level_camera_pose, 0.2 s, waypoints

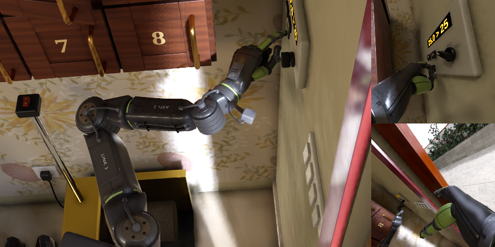R 56 968 206, -20 27 94, 97 -4 22, 96, tips 15 -12 123, 21 106 124, 4 106 125, -13 107 122, -28 104 102. L 97 1123 891, 75 47 46, -8 76 -65, 0, tips 33 -78 94, 26 -109 122, 5 -40 64, -10 -37 59, -22 -37 54. Camera 2412, -9 83 54, 99 10 0
R514742301480527594597496522096t500500500i500500500m500500500r500500500l500500500 L524781473575547546492576435000t500500500i500500500m500500500r500500500l500500500

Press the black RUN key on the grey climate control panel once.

R514742302480527594597496522096 L525781473575548545490575435000t500499500i503499500r500500501l500500501
